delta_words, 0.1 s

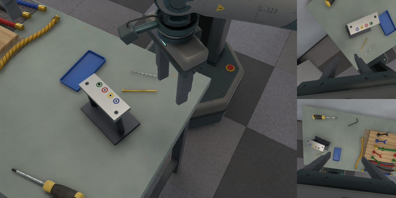R -337 385 480, 0 100 0, -86 0 52, 128. L 37 516 349, 1 100 0, -50 0 86, 64. Camera 689, -2 85 52, 100 3 0

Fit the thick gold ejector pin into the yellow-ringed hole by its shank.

R right 0 tipaway 0 L left 47 down 32 away 41 cw 12
